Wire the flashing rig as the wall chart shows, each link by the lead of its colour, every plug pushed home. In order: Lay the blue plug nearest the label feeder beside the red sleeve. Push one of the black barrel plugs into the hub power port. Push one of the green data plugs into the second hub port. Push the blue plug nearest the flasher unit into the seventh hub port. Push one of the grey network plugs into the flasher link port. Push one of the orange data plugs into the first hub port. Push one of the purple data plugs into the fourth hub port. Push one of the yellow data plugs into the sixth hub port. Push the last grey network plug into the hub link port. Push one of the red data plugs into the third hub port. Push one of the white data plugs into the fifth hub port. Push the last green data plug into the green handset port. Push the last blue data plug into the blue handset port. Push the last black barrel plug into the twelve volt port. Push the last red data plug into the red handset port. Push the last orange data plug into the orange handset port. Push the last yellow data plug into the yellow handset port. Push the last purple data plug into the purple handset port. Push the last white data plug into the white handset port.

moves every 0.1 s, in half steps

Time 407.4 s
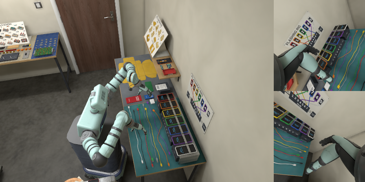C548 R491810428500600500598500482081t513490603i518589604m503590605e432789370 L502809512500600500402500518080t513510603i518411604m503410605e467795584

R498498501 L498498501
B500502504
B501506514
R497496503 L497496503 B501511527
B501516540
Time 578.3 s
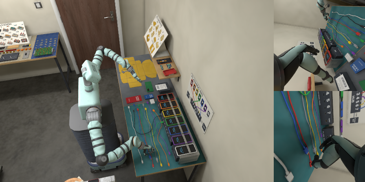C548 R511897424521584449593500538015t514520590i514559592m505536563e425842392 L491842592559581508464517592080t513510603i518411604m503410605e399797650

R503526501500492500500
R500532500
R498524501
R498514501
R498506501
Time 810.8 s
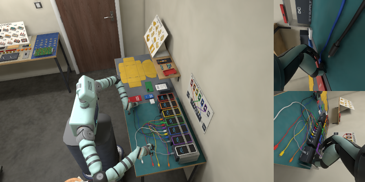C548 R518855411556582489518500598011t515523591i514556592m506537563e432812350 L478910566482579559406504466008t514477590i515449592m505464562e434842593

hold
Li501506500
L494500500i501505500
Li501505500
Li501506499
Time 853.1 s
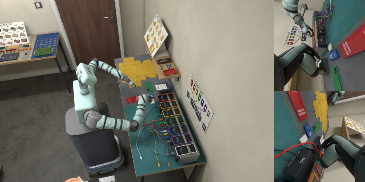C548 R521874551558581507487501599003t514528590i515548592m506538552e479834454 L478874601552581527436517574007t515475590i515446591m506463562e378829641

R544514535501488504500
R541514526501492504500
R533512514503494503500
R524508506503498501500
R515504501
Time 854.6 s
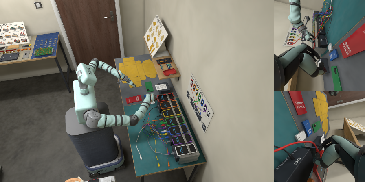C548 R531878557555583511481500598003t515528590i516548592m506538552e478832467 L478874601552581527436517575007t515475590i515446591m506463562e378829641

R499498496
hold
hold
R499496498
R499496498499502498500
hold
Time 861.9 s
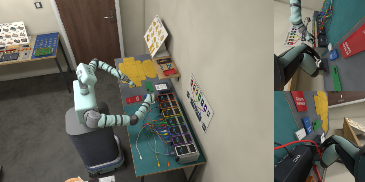C548 R534879557557581511481500598005t515526590i515552592m506537562e478832468 L478874601552581527436517575007t515475590i515446591m506463562e378829641

Rt500503500i500495500
Ri499500500
Rt500502500
Rt500500499i501495498
Rt501507496i502488494m500500498
Rt502513493i504483490m500500497
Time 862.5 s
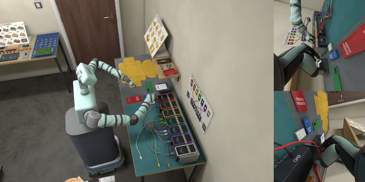C548 R534879557557581511481500598002t515528590i515550592m506537561e478832468 L478875601552581527436517575007t515475590i515446591m506463562e378829641

Rt502514492i504484489
Rt502516492i504483489m500500497
hold
Rm500500497
Rt502515491i504482488
hold
Rm500500498
hold
R501496497500498500500
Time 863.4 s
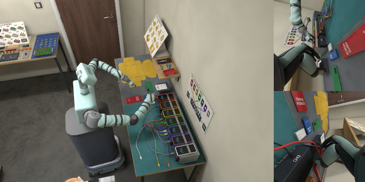C548 R534879557557581511481500598002t515529590i515550592m506537555e478832468 L478874601552581527436517575007t515475590i515446591m506463562e378829641

R503496497497498499500m500501498
R503496497497498499500
R506496498
R508496497498496501500
R508498497
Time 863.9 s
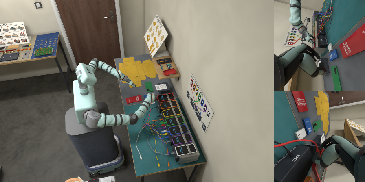C548 R534879558557581511478502597002t516529590i515549592m506538553e477832470 L478874601553581527436517575007t515475590i515446591m506463562e378829641

R508498497499498498500
R509498497
R510498499
R512498498
hold
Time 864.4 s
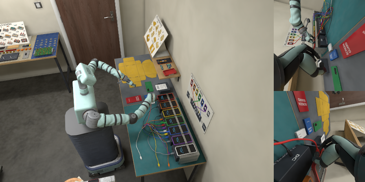C548 R534879558557581512476503597003t518528590i516549592m506538553e477832471 L478874601553581527436517575007t515475590i515446591m506463562e378829641

hold
R514498497
hold
R514498497
R516498497
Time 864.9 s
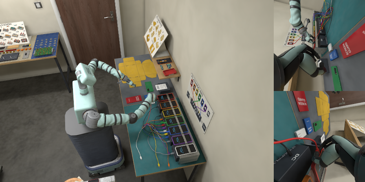C548 R535878558557581512476503597003t519528590i516549591m506538553e477832472 L478874601553581527436517575007t515475590i515446591m506463562e378829641

hold
hold
hold
R514500497
hold
R514500497
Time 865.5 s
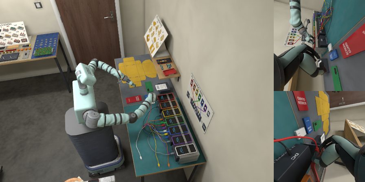C548 R536878558557581512476503597003t519528590i516549591m506538553e477832473 L478874601553581527436517575007t515475590i515446591m506463562e378829641

hold
R514500497
hold
hold
R507500495
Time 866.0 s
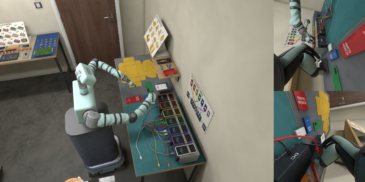C548 R536878558557581512476503597003t519528590i516549591m506538553e477832473 L478874601553581527436517575007t515475590i515446591m506463562e378829641

R500500494t498512494i502487493
Rt500504498i501495498
Rt500499500i500500499
Rt500498500i499501500
Rt500497500i499502500
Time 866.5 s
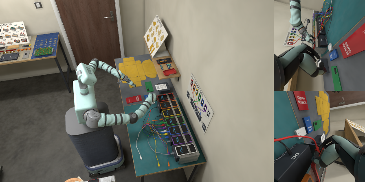C548 R536879558557581512477503597004t519527590i516550591m506538553e477832472 L478874601553581527436517575007t515475590i515446591m506463562e378829641

Rt500497500i500502500
Ri500502500
Ri500502500
hold
hold
Rt499500500i500501500m500499503
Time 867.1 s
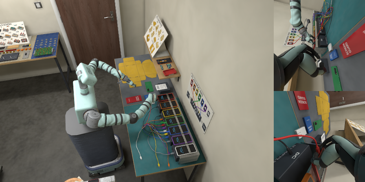C548 R536879558557581511477503597009t519525590i515553591m506538553e477832472 L478874601553581527436517575007t515475590i515446591m506463562e378829641

Rt497500500m500498506
R497494497t496500501i499501500m500498506
R494488496m500500506
R490478495500502500500e508484493
R481466494500504500500
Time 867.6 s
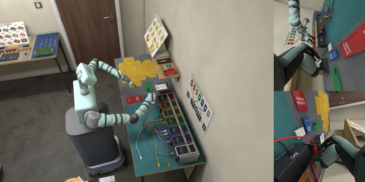C548 R535876558558581511478503597008t515524591i515554591m506537561e478830470 L479874601552581527436517575007t515475590i515446591m506463562e378829641

R469454492500506500500m499500502
R461442486500512500500
R457440475500518500500
R459450457500522500500
R469464437500526500500t500499500i500501500
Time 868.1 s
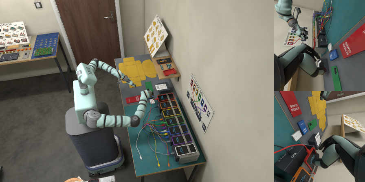C548 R525862550559580502493503600008t515524591i515555591m505536563e481823458 L478874601553581527436517575007t515475590i515446591m506463562e378829641

R481482418501528502500
R491498403501528502500
R495504396498530501500
R496506393498530501500
R496508393500530500500
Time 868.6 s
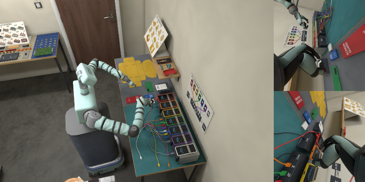C548 R523863523558581486521502598010t515524591i515555591m505537563e480823437 L479874601553581527436517575007t515475590i515446591m506463562e378829641

R496508393497530499500
R498508393497530499500
R498508393500530500500t500499500i500501500
R498508393500530500500
R498508393498530501500
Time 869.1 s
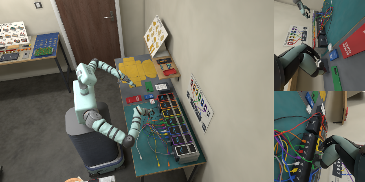C548 R522865493552580471547502588011t515523591i515556591m505537563e472823416 L478874601553581527436517575007t515475590i515446591m506463562e378829641

R498508394498530501500
R498508394498530501500e462480441
R498506393497530499500e462474446
R500508394497530499500t500499500
R504512399500530500500
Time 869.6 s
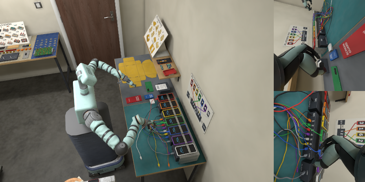C548 R522868464542580457570502572011t515522591i515556591m505537563e461817400 L478874601553581527436517575007t515475590i515446591m506463562e378829641

R514516402500530500500
R524524407499530498500
R534530411499530498500
R541534413498530501500
R546538416500530500500
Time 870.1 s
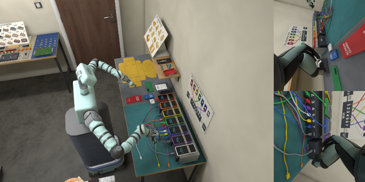C548 R530877438528580446587502549012t515522591i515556591m505537563e454817394 L478874601552581527436517575007t515475590i515446591m506463562e378829641

R546538416499528498500
R546538416499528498500e508520510
R547538417499530498500e514522516
R545538423499528498500e518528521
R543540430499526498500e520534527
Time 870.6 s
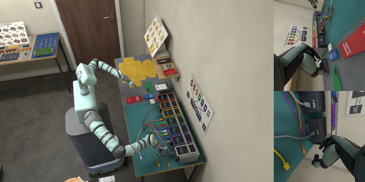C548 R543888414513579441597501523012t515522591i515556591m505537563e457823397 L479874600552581527436517575007t515475590i515446591m506463562e378829641

R537544444499524498500
R529548462499520498500
R520548480499516498500
R513542495499512498500
R508534504499508498500
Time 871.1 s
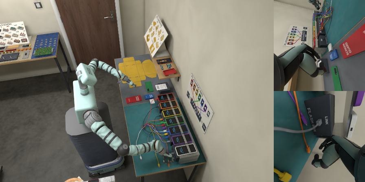C548 R549902407503579439600501506012t515522591i515556591m505537563e462833406 L479874600552581527436517575007t515475590i515446591m506463562e378829641

R504524505499504498500
R501512504
hold
R498498501500500500500
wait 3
R498496501
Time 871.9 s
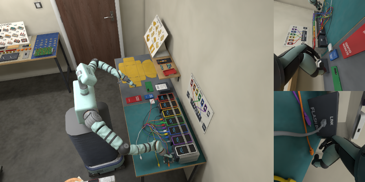C548 R550904407503579439600500505012t515522591i515556591m505537563e463836409 L479874601552581527436517575007t515475590i515446591m506463562e378829641

R499496503
R499496503
hold
R498496501
hold
R498498501
R497506499
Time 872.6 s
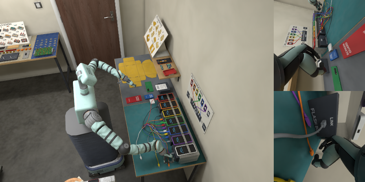C548 R550905407503579439600500505012t515522591i515556591m505537563e463836410 L479874601552581527436517575007t515475590i515446591m506463562e378829641

R497514497
R497520497
R497522497
R499518496
R499510498499500498500t500503500i500497500
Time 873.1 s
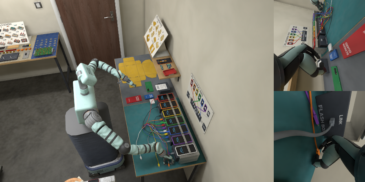C548 R550910406503579439600500505012t514522590i515556591m505537563e463839412 L478874601552581527436517575007t515475590i515446591m506463562e378829641

R498502501501500496500t500505500i500495500
R496502501500500494500
R498500501501500496500i501495500
Ri501495500
Rt501502500i501495500
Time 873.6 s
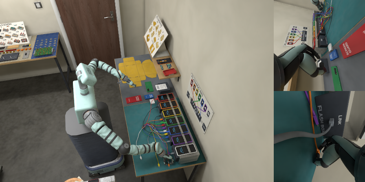C548 R550910407505579439600497504005t514527590i515552592m505536562e463840412 L479874601552581527436517575007t515475590i515446591m506463562e378829641

Rt501502500i501495500
R496500499t501502500i501494499
Rt500502500
Rt500499500i500498499
Rt501505497i501493496m500500499
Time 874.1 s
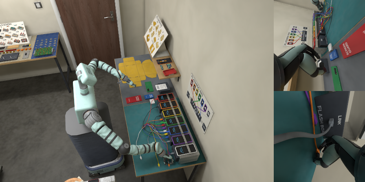C548 R550910407506579439600496504003t514528590i515550592m505536562e463840412 L478874601552581527436517575007t515475590i515446591m506463562e378829641

Rt502512493i503487492m501500497
R497496499t502516491i503484490
R497492499m500500497
R494484500t502515492i503485491m500500497
R488478502500498500500t501511495i502489494
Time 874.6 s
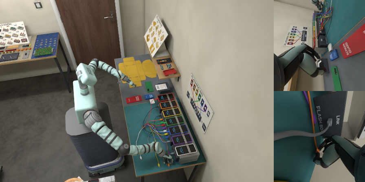C548 R549908407506579439600497505002t515528590i516549592m505537558e462839410 L479874601552581527436517575007t515475590i515446591m506463562e378829641

R473474503500496500500t501507497i501492496m500500497
R456470507500492500500e478470457
R436468512498488501500t501508496i499492495m500500497
R418468514499484503500t502510495i501490494
R406468517501482504500t502512494i502488493m500500498
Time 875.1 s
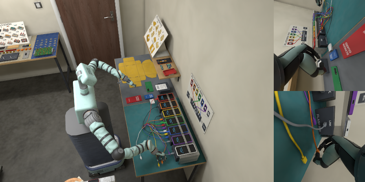C548 R534901410512579439599497516002t515528590i517549592m505537554e454830397 L479874600552581527436517575007t515475590i515446591m506463562e378829641

R399470521499482504500t502514493i502487492m500501498
R404470530499482504500t502515491i502486490
R416470538501480504500t502517490i504484489
R430470553501476502500
R441470568499474503500e494478494
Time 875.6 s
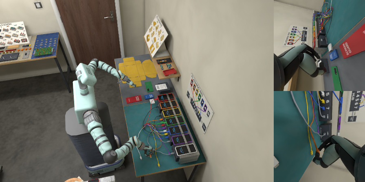C548 R511893422523579443593499537002t515528590i515549592m505538553e443819387 L478874601552581527436517575007t515475590i515446591m506463562e378829641

R455470582499474503500e508492504
R465470593501472502500e514508510
R469470598500472500500e520516514
R471470597500472500500
R471470597500470500500
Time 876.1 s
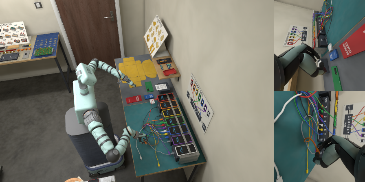C548 R503885448537578450580500560002t516528591i515549592m505538553e447821389 L479874601552581527436517575007t515475590i515446591m506463562e378829641

R470470596502470499500t501515491i503486491
R473470597502470499500t501514492i503487492
R479472595500470500500t501515491
R492476592500470500500t500511494i502490494e543520542
R504478590501468502500t500509495i502492495
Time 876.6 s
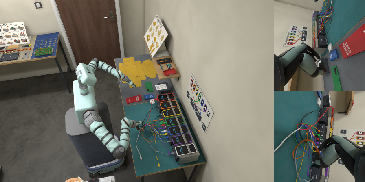C548 R499878475550578463559500580002t515528590i515549592m505538553e456828399 L478874601552581527436517575007t515475590i515446591m506463562e378829641

R516480588501466502500i502491495
R528482584502464499500t501511494i502489494
R534482583502464499500t501513493i502488493
R538482582502464499500t502515491i503486491
R540484581502462499500t502516491i503485490
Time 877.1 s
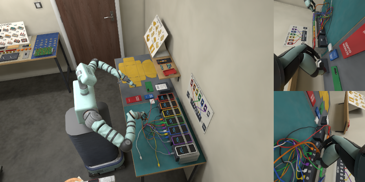C548 R508874500559579481529501596002t515528590i515549592m505538553e467829412 L478874601552581527436517575007t515475590i515446591m506463562e378829641

R540484581502462499500t502517490i503484489
R542484581503464501500
R543486578503466501500i503484489
R544492571503468501500
R546500562501472504500
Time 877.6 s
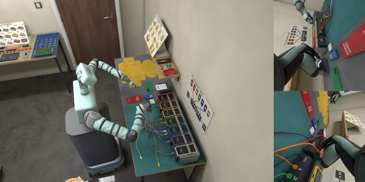C548 R520872522560580501497501600002t514529590i515549592m505538552e477824427 L479874601552581527436517574007t515475590i515446591m506463562e378829641

R547506555500476506500
R548512546500480506500
R546514534502486506500
R541514526501490504500e509496550
R531510516e505504538
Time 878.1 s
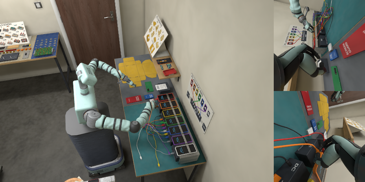C548 R533877534555583510481501598002t514529590i515549592m505538552e482819444 L478875601552581527436517575007t515475590i515446591m506463562e378829641

R522508507503498501500e501510525
R513504502e499510515
R506502498
R501500497
R499496498499500498500t503513492i503487492
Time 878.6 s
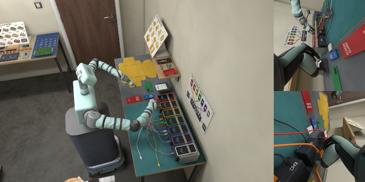C548 R536878535555583511481499598002t514529590i515549592m505538552e482821447 L478874601552581527436517575007t515475590i515446591m506463562e378829641

Rt503508495i502491495m500501499
Rt502507496i501492496
hold
Rt501508496m500500501
hold
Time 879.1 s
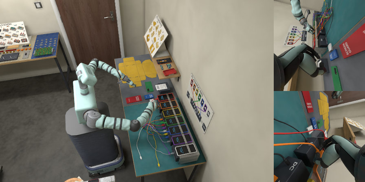C548 R536878535555583511481500598003t515528590i515549592m505538552e482821447 L478874601552581527436517575007t515475590i515446591m506463562e378829641

R496498495
hold
hold
R499496498
hold
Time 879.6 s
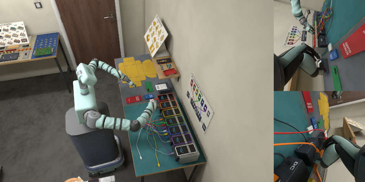C548 R536878534555583511481500598003t515528590i515549592m505538553e482821447 L478874601552581527436517575007t515475590i515446591m506463562e378829641

hold
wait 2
R499498498503500508500
R502498499505498513500
R502498499
R504496499t502510495i502491495
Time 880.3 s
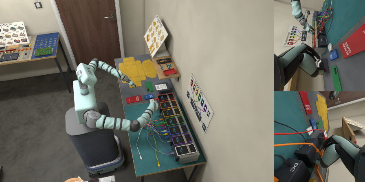C548 R536879535550586513480497598003t515528590i515549592m505538553e481823448 L478874601552581527436517575007t515475590i515446591m506463562e378829641

R504496499497498499500t502509496i502492496
R504496501496498499500t501508496
R504496501496498499500t501509496i501492495
R504496501496498499500t501510495i501490494
R503498501497498499500t501512494i502489493
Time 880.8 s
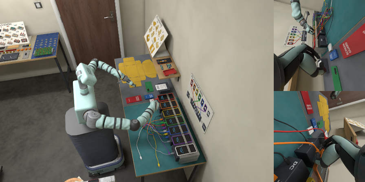C548 R537878535550586511478500597003t516528590i515549592m505538553e482823450 L478874601553581527436517575007t515475590i515446591m506463562e378829641

R502498499t501514492i503487492
R501498497t500516491i502486491
Rt501517490i501485490
hold
hold
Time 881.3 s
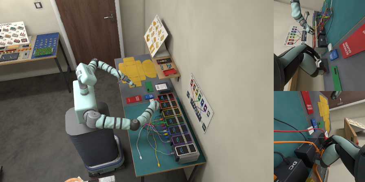C548 R537878535550586511477501597003t516528590i515549592m505538553e482823450 L478874601553581527436517575007t515475590i515446591m506463562e378829641

R503498497497500499500
R506498498
R506498498497500499500
R508498497
R508500497500500500500
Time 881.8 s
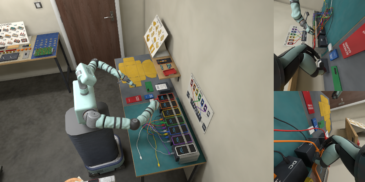C548 R538878535551586510477503597003t517528590i515549592m505538553e482822452 L478874601553581527436517575007t515475590i515446591m506463562e378829641

R508500497
R509500497
R510500499
R510500499
R510500499
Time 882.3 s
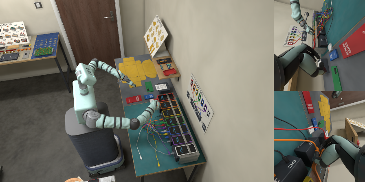C548 R538878535551586510476503597003t518528590i515549592m505538553e482823452 L478874601553581527436517575007t515475590i515446591m506463562e378829641

R510500499
R510500499
R509500497
R509500497t497517490
hold
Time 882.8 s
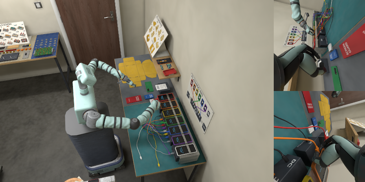C548 R539878535551586510476503597003t518528590i515549592m505538553e482823453 L478874601553581527436517575007t515475590i515446591m506463562e378829641

hold
hold
R506500498
hold
hold
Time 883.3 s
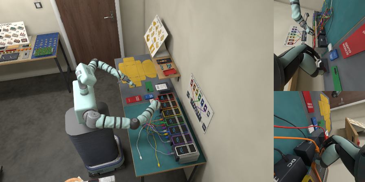C548 R540878535551586510476503597003t516528590i515549592m505538553e482823453 L478874601553581527436517575007t515475590i515446591m506463562e378829641

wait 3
R508500499
hold
R508502499
hold
R508500497
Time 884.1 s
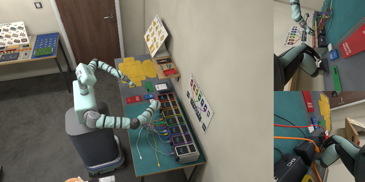C548 R540879535551586510476503597003t516528590i515549592m505538553e481824454 L478874601553581527436517575007t515475590i515446591m506463562e378829641

hold
hold
R501500497
R497500497t499513493i503488493
Rt500505498i501495498
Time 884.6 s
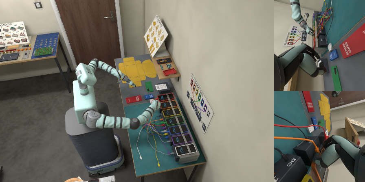C548 R540879535551586510477503597003t516528590i515549592m505538553e482824453 L479874601552581527436517575007t515475590i515446591m506463562e378829641

R497500497t501499500i500500499
Rt501498500i500501500
Ri500502500
Rt500497500i500503500
Rt500496500i500504500
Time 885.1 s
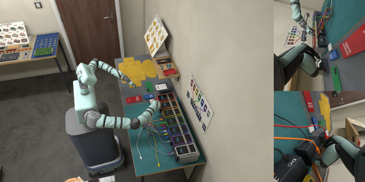C548 R540879535551586510477503597007t516525590i515552592m505538553e482824453 L479875601552581527436517575007t515475590i515446591m506463562e378829641

Ri499504500
Rt499499500m500499504
Rm500500505
Rm500500505
Rm500500505
